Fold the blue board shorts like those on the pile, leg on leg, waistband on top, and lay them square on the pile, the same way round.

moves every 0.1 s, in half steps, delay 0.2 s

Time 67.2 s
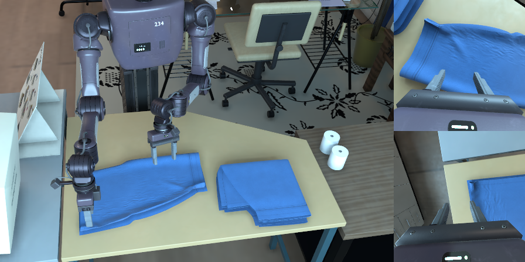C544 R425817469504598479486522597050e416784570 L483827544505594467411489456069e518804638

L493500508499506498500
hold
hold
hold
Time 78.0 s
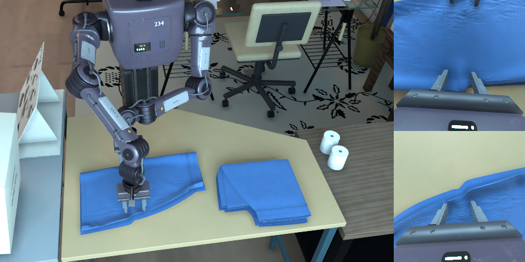C544 R458842497500600500401500486054e417736549 L451841545506592461401500486054e517798623

R499504503500500500494 L502508504500500500494
hold
hold
hold
R499504503500500500494 L504508503503500501494
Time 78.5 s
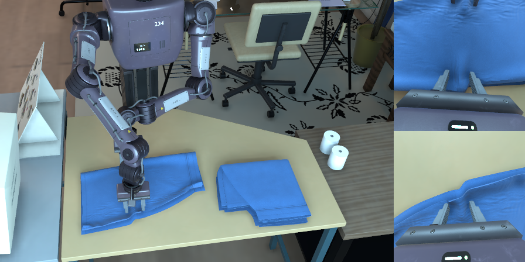C544 R458842497500600500401500486048e417736549 L451841545506592460401500486048e517798622

hold
hold
hold
R500504504500500500495 L501510502502500499494
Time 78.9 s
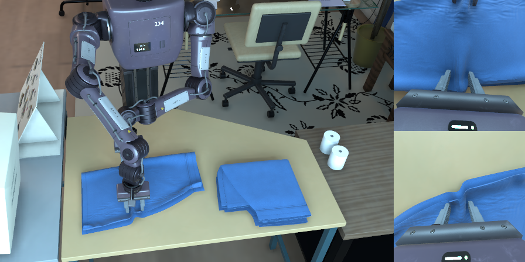C544 R458842497500600500401500486042e417736549 L451841545505592461401499486042e517798623

hold
L502508504
R499506503
R499506503500500500494 L504508503500500500494
hold
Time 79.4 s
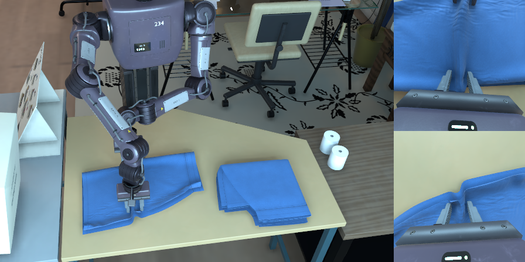C544 R458842497500600500401500486038e417736549 L451841545506592461401500486037e516798623

R500504504 L501510502
hold
R499506503500500500494 L504510503502500499494
hold
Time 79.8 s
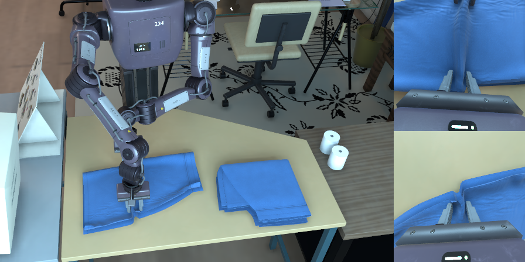C544 R458842497500600500401500486032e417736549 L451841545505592461401500486031e517798623

L502508504
hold
R499506503500500500494 L502510504500500500494
hold
R500504504
